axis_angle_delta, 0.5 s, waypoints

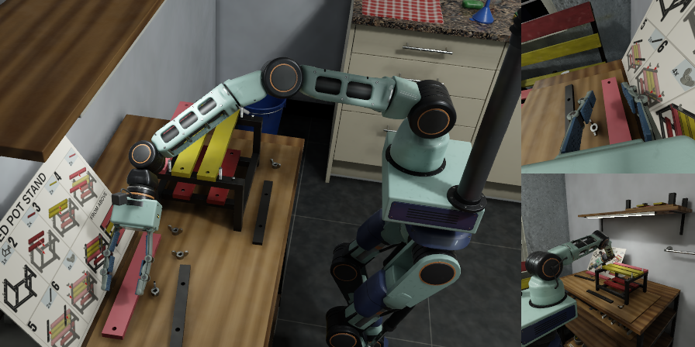R 644 446 81, -3 81 -59, 100 3 0, 61. Base. Camera 279 1202 1064, 9 -77 -64, -99 -16 5

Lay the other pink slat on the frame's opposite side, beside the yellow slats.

position: 0.2 0.0 -4.6
base: 0.0 0.0 0.0
